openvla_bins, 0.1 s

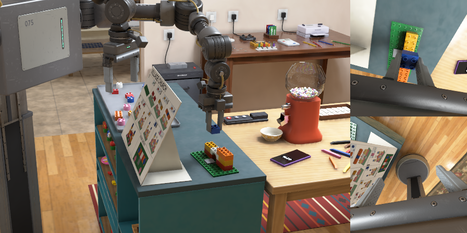R -151 -97 1476, -2 93 36, -51 30 -81, 110. L 137 38 1812, -2 93 36, 93 -11 34, 30. Base. Camera 803, 2 -93 -36

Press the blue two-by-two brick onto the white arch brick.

128 128 128 128 128 128 255 131 132 123 128 128 128 1 128 128 128
